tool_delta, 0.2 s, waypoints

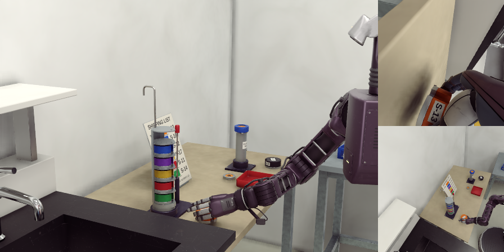R 58 638 1419, -49 48 72, -83 0 -56, 61, tips 13 2 106, 18 76 105, 3 77 105, -13 105 95, -27 86 87. Base. Camera 678, 0 24 97, 100 0 0

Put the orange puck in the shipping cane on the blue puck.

R446503481490500494485t501519500i500486500m500494500r500502500l499505497 B500500500
